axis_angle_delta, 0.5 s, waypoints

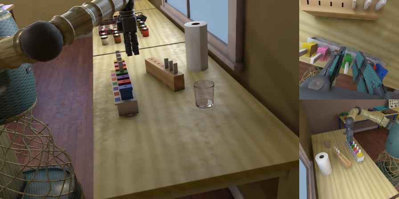R 702 -82 199, 0 0 -100, 20 -98 0, 29. Camera 801 -1383 604, -3 89 -45, 99 -2 -11

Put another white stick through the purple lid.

position: 14.1 5.6 -1.8; rotation: 0.02 0.02 1.00 11.6
